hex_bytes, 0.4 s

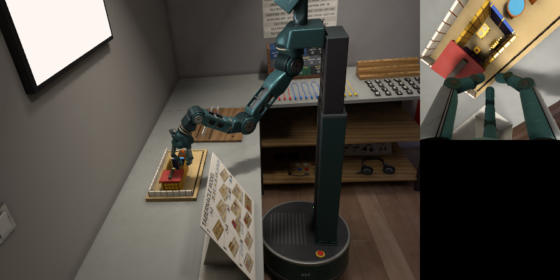R -213 858 1373, -5 100 6, 99 4 14, 23, tips 0 -20 153, 17 10 152, -17 10 153. Base. Camera 992, -6 48 87, 99 11 0

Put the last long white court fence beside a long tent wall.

CA090D8127C57F4AA1D71800800800800800800800800800800800800
